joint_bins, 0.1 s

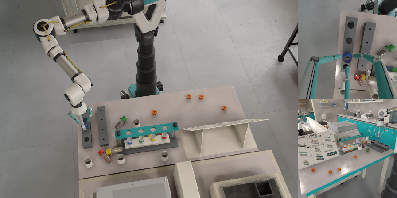R joints 62 93 -79 110 85 -73 -32, 389 -581 129, 0 0 -100, 64 77 0, 44, tips 0 -28 199, 24 14 200, -24 14 199. Torso joints 491. Base. Camera 1296 -630 1624, -50 25 -83, 44 90 1

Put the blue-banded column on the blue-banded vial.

128 128 128 128 128 128 128 64 128 128 128 128 128 128 128 128 128 128 128 128 128
